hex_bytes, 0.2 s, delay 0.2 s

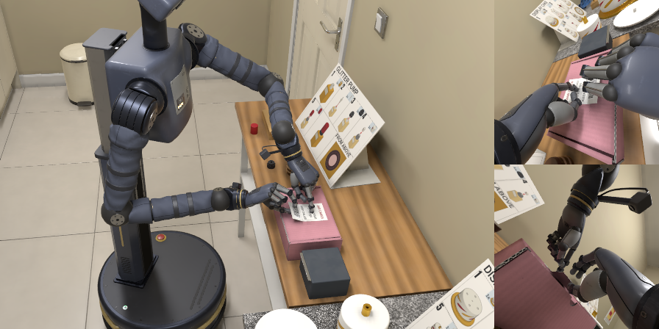R 176 1085 1165, 86 42 -31, 47 -87 14, 16, tips 16 30 124, 24 61 125, 6 61 125, -10 41 66, -22 39 59. L 213 1107 1229, 2 100 -3, -69 3 72, 0, tips 33 -78 94, 33 -110 121, 5 -40 64, -10 -38 59, -22 -37 54. Base. Camera 1187, 2 62 78, 100 -4 0

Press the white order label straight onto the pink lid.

7E37E57C0800800800DA6800800800800800800800800800800800800800800800800800800800800800FFF800800800800800800800800800800800800800800800800800800
